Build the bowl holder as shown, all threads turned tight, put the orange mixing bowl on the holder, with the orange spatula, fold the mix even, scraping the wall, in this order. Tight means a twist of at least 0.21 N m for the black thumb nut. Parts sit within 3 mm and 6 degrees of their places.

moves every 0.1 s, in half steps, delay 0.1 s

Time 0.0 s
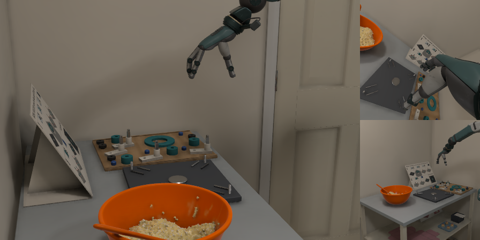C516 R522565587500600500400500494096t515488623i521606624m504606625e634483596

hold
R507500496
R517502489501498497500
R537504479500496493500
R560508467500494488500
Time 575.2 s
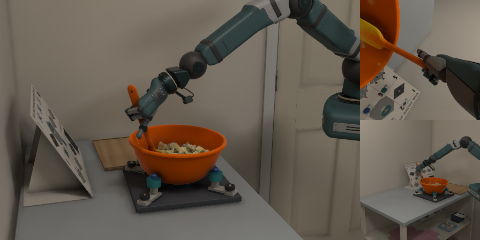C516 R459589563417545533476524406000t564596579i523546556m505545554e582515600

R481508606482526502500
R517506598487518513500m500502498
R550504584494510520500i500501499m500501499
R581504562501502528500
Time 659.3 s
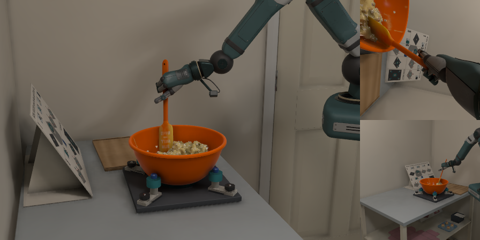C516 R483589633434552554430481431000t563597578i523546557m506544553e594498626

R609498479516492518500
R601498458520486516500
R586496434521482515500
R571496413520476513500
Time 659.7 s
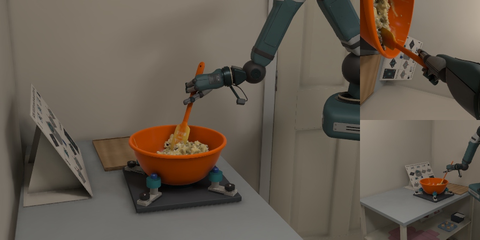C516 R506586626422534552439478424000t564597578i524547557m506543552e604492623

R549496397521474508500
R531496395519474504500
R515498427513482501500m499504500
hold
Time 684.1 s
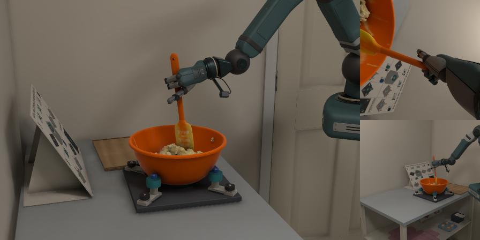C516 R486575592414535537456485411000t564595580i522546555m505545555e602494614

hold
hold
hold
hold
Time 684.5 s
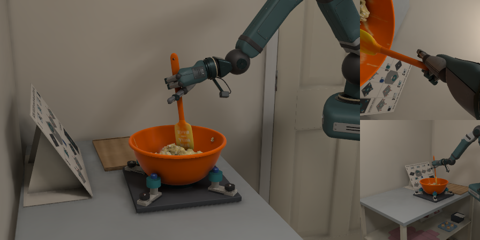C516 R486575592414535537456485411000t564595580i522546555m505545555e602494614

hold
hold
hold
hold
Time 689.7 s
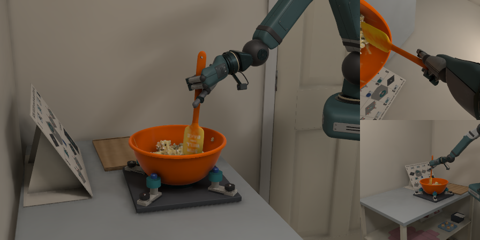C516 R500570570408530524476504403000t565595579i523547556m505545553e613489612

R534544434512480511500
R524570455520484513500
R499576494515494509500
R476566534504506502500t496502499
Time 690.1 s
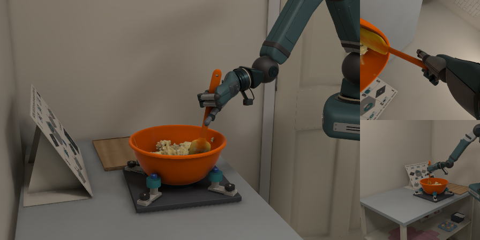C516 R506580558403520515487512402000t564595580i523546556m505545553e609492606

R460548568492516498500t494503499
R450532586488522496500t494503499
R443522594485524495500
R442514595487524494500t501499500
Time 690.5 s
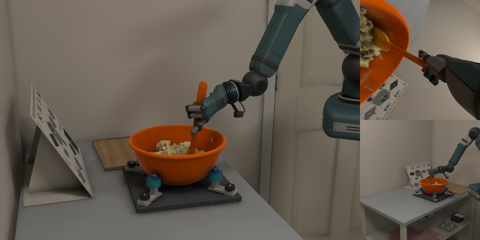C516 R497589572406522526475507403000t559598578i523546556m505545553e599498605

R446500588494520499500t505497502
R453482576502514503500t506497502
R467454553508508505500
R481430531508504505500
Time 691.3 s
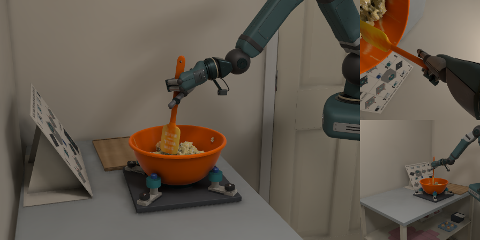C516 R485573588410523537464506407000t565596579i523547556m505545553e602494613

R509492409499486494500
R511496408497486492500
R513496407496486493500
R512498410497486495500
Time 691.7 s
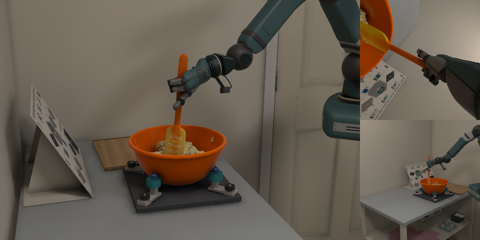C516 R487571570408527527473506404000t565596579i523547556m505545553e604494610

R510500440
R506500475499496498500
hold
hold
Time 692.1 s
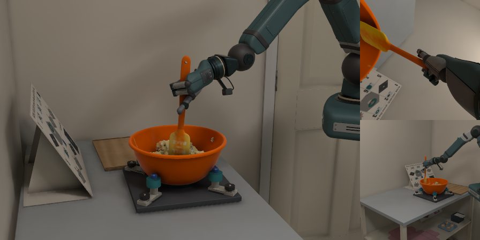C516 R488571560407529522478505402000t565596579i523547556m505545553e604494606

hold
hold
R502498499
R501498497
R501500497
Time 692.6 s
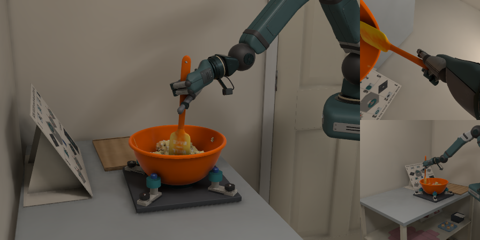C516 R489571560407529522479505402000t565596579i523547556m505545553e604494606

hold
hold
hold
R503508470506494499500
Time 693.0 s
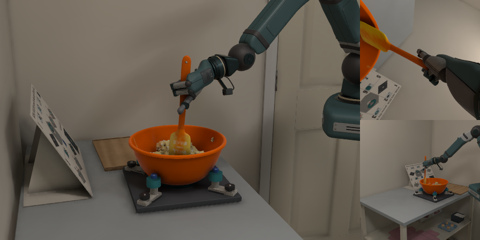C516 R489571560407529522479505402000t565596579i523547556m505545553e604494606

R504522439512488497500
R506544430520484497500
R507560446526484500500
R504566491520492502500
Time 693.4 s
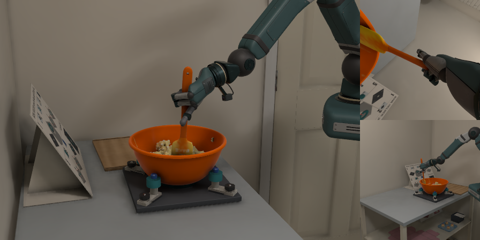C516 R489578549406528517488516402000t565596579i523546556m505545553e601497602

R499560536506502501500
R495544574491514501500
R490528598484520501500
R489518611482524502500
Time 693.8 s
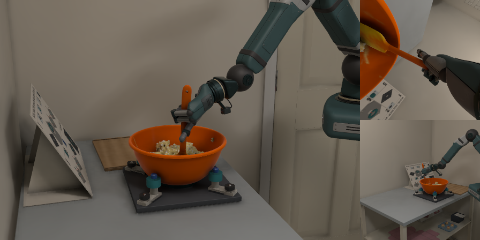C516 R489588558406527521484518403000t565596579i523546556m505545553e596501601

R488514613482524502500
R487508612488522503500
R489500606495520503500
R490476586504514502500
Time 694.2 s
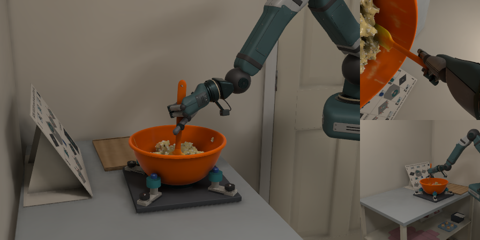C516 R487591580410529533468506406000t563597578i523547556m505544553e594501607

R493452561510508501500
R496428535510504501500
R496418517
R488434481502496499500
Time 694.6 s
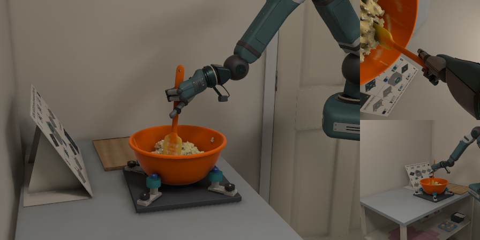C516 R485580591412527538463509408000t564597578i523547557m505544553e599496613

R477462448499492498500
R471486426498490497500
R468496419497490495500
R470496415495490496500
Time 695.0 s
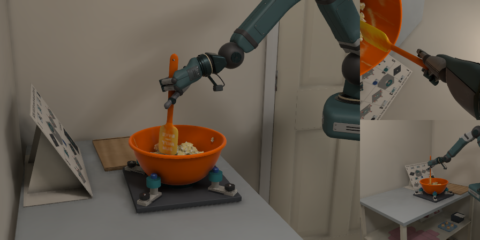C516 R480573578410529533468508406000t565596579i523547556m505545553e600496610

R471498412495490496500
R469504413499490494500
R469514416504490491500
R474536424514488489500
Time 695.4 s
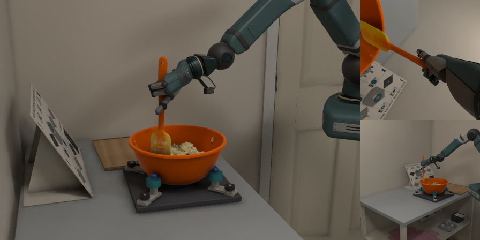C516 R473573563410533527474508404000t565596579i523547556m505545553e596500605

R482556441523486488500
R498568478518490491500
R514566519508498497500
R529548562495508503500
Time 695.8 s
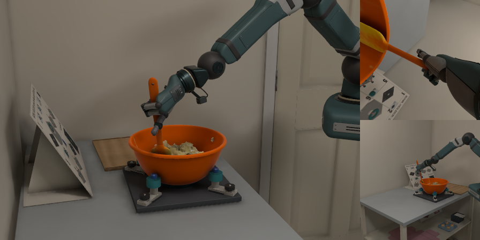C516 R471585554410536525482522404000t565596579i523546556m505545553e589507600

R537528590485514510500
R540516602483518511500
R540510605485518510500
R536504603492516505500
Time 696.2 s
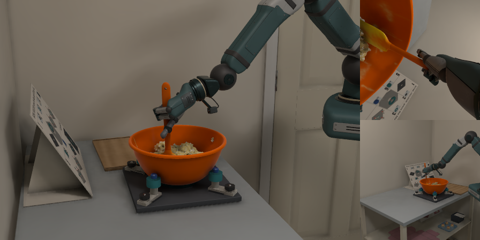C516 R478591572411534531471512405000t564596579i523546556m505545553e590504604

R533496595498514501500
R525472574504510500500
R516446552508504497500
R507424531508502497500
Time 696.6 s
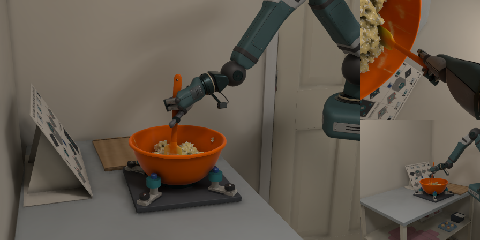C516 R485587589413533538463509408000t564597578i523547557m505544553e595499611

R503416520
R502442511
hold
R497498502
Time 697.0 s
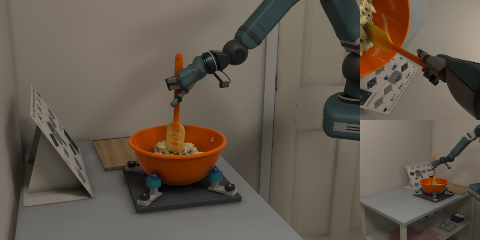C516 R486574592414533539462511408000t565596579i523547557m505544553e605492615

R497500502502500499500
hold
hold
hold
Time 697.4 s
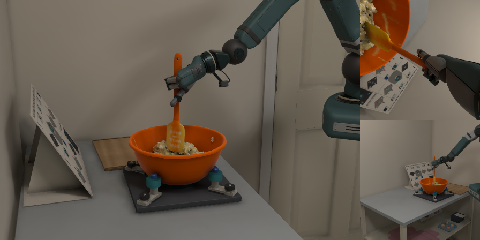C516 R486574592414533540462512408000t565596579i523547557m505544553e605492615

hold
hold
hold
hold
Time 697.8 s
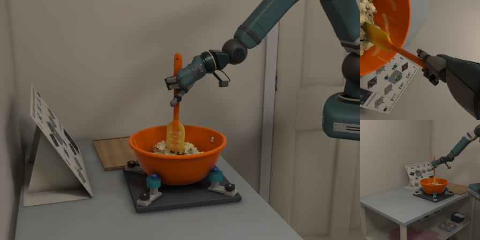C516 R486574592414533540462512408000t565596579i523547556m505544553e605492615

hold
hold
hold
hold
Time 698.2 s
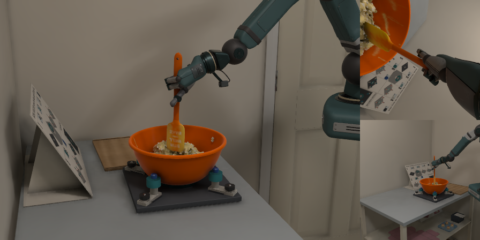C516 R486574592414533540462512408000t565596579i523547556m505544553e605492615

hold
hold
hold
hold
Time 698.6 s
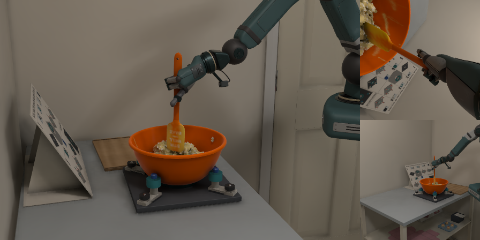C516 R486574592414533540462512408000t565596579i523547556m505544553e605492615

hold
hold
hold
hold
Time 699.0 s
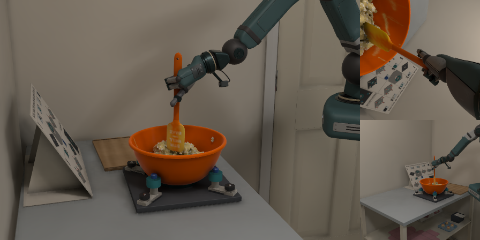C516 R486574592414533540462512408000t565596579i523547556m505544553e605492615

hold
hold
hold
hold
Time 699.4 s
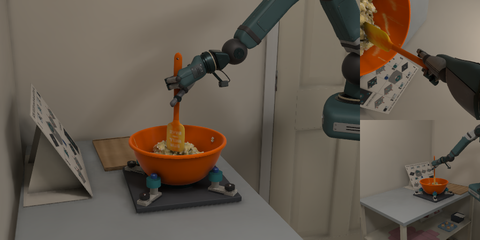C516 R485574592414533540462512408000t565596579i523547556m505544553e605492615

hold
hold
hold
hold
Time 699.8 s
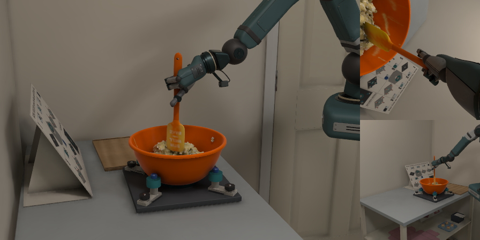C516 R485574592414533540462512408000t565596579i523547556m505544553e605492615

hold
hold
hold
hold
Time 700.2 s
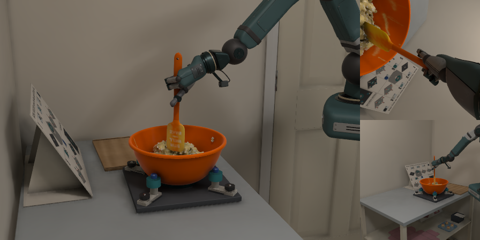C516 R486574592414533540462512408000t565596579i523547556m505545553e605492615

hold
hold
hold
hold
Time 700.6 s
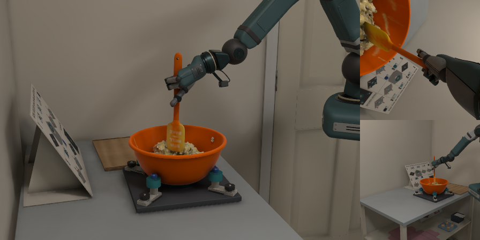C516 R486574592414533540462512408000t565596579i523547556m505545553e605492615

hold
hold
hold
hold
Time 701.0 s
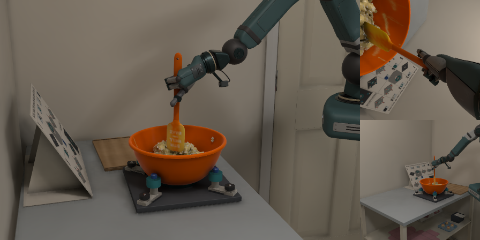C516 R486574592414533540462512408000t565596579i523547556m505545553e605492615

hold
hold
hold
hold
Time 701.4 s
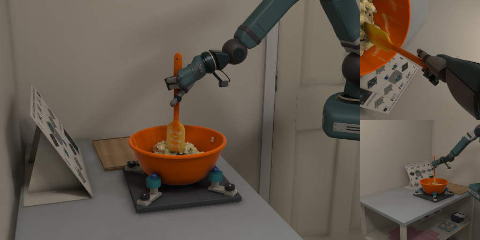C516 R486574592414533540462512408000t565596579i523547556m505545553e605492615

hold
hold
hold
hold
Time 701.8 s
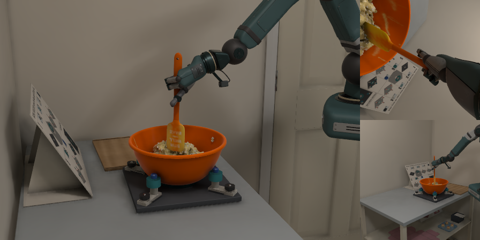C516 R486574592414533540462512408000t565596579i523547556m505545553e605492615

hold
hold
hold
hold
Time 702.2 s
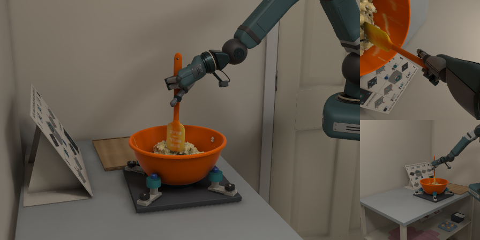C516 R486574592414533540462512408000t565596579i523547556m505545553e605492615

hold
hold
hold
hold
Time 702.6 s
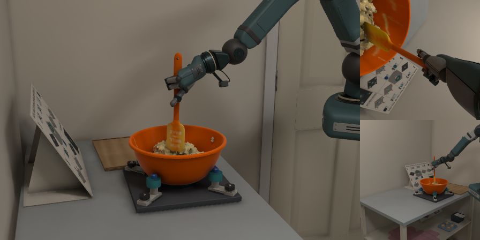C516 R486574592414533540462512408000t565596579i523547556m505545553e605492615

hold
hold
hold
hold
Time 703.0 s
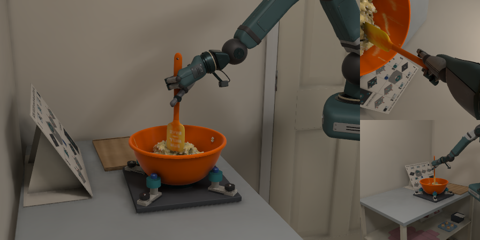C516 R486574592414533540462512408000t565596579i523547556m505545553e605492615

hold
hold
hold
hold
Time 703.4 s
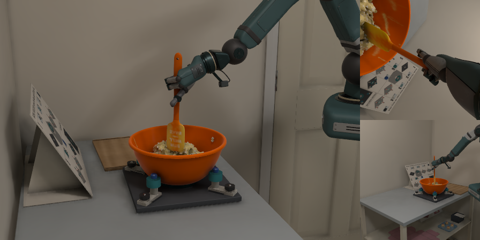C516 R486574592414533540462512408000t565596579i523547556m505545553e605492615

hold
hold
hold
hold
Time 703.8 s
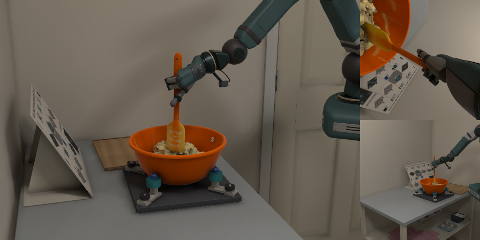C516 R486574592414533540462512408000t565596579i523547556m505545553e605492615

hold
hold
hold
R498520485492500503500
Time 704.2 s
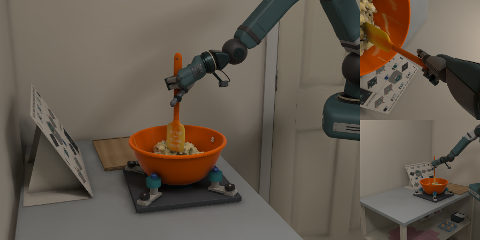C516 R486574592414533540462512408000t565596579i523547556m505545553e605492615

R496542474483500506500
R504558488481502507500
R522560512485504507500
R542546545492508505500
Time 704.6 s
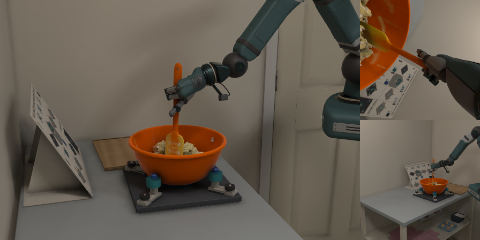C516 R486583589414533538460501408000t565596579i523547556m505545553e600496613

R551528567497510502500
R545516580500512500500
R528510582502514499500
R481506568503512498500
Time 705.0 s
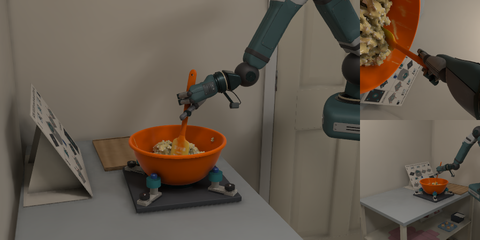C516 R495588603416533543453497412000t564597578i523547557m506544552e599495616

R439504543503508498500
R428508502505500497500
R442510463504494500500
R470510429504486500500
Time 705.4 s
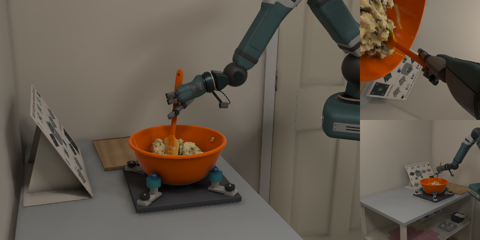C516 R484590606418534546451497413000t564597578i523547557m505544553e593499617

R492510408504484500500
R506504400503482501500
R515498396501482502500i500501499m500502499
R521490397500482500500t499500500
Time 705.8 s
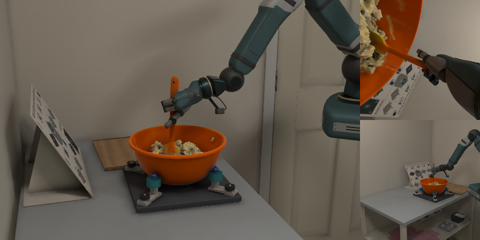C516 R483591589413533538460499408000t565596579i523546556m505545553e592501612

R526486406497484499500t496502500i501503499m500503499
R547488454497490499500
R563498510497498499500
R549504552497506499500
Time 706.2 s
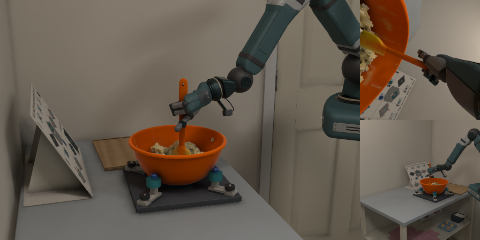C516 R490589576410533530468499405000t562597579i523546556m505545553e595500607

R514508571497512499500t502499500
R474512575499514498500t503498500
R448510575499516498500
R433502570500514500500t503498501
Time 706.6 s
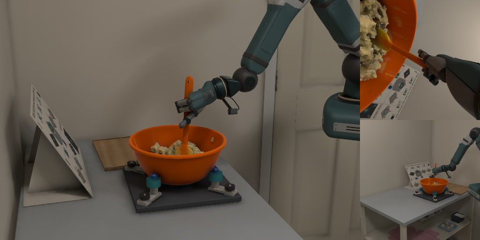C516 R489591592414533538459497409000t562597579i523547556m505545553e595499612

R428494562500512500500
R425490538502508499500
R428490510
R447494465501494502500
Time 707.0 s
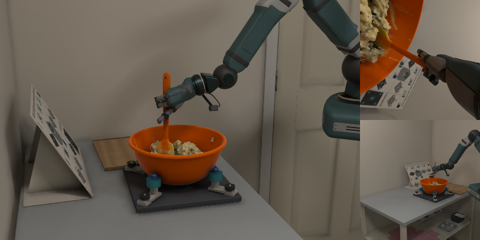C516 R476590600417534543453498412000t564596579i523547557m505545553e590502614

R476498432501488502500
R526504436500488500500
R569510464500490500500
R592508492499494503500
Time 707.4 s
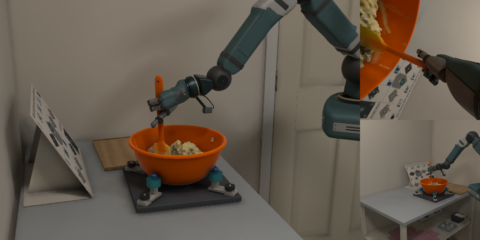C516 R477591589414534538459499409000t565596579i523546556m505545553e590503611

R594504507
R592498518
R585490530
R556488552499506498500
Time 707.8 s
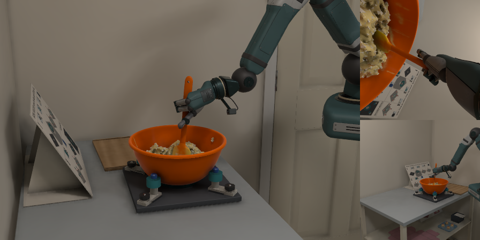C516 R494591591413532537461498408000t565596579i523547557m505545553e596498612

R518492571499512498500
R481500564501512497500
R459504540503508498500
R444508497503500498500
